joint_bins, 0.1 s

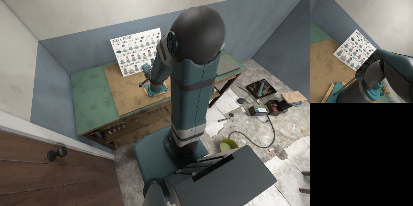R joints 5 11 142 -31 0, 533 -29 213, 34 -3 -94, 93 -9 34, 0, tips 21 44 80, 17 47 124, 6 44 74. Torso joints 692. Base. Head -24 60. Camera 1 146 797, 46 -21 -86, -41 -91 0

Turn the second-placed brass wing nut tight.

128 131 123 130 128 0 128 128 128 128 128 128 128 128 128 128 128 128 128 128 128
